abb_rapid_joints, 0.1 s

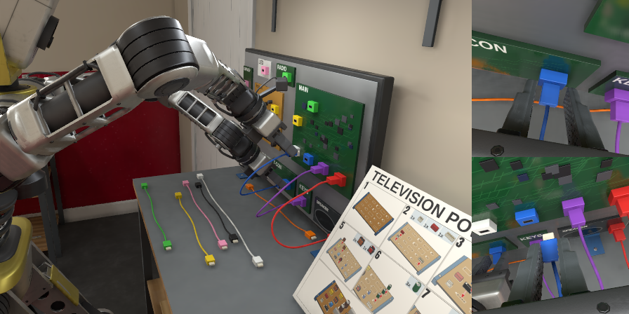R joints 126 27 -125 98 -107 53 -101, 596 -127 243, 71 -1 -71, -1 -100 1, 17. L joints 97 5 -116 70 -123 54 -95, 645 1 101, 71 -1 -71, 0 -100 1, 30. Torso joints 389. Base. Camera 192 -853 524, 33 88 -35, 94 -35 1
T_ROB_R: MoveAbsJ [125.6,27.2,-125.0,97.5,-106.7,53.5,-101.2], vmax, fine, tool0;
T_ROB_R: g_MoveTo 16.8;
T_ROB_L: MoveAbsJ [96.5,4.6,-116.1,69.6,-123.3,54.0,-94.5], vmax, fine, tool0;
T_ROB_L: g_MoveTo 29.8;
Set_torso [389.1];
Set_base [0.0,0.0,0.0];

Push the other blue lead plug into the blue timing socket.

T_ROB_R: MoveAbsJ [125.3,27.0,-125.0,97.4,-106.9,53.3,-101.0], vmax, fine, tool0;
T_ROB_R: g_MoveTo 0.0;
T_ROB_L: MoveAbsJ [96.8,4.7,-116.1,70.1,-123.4,54.3,-94.2], vmax, fine, tool0;
Set_base [-0.1,0.0,0.0];
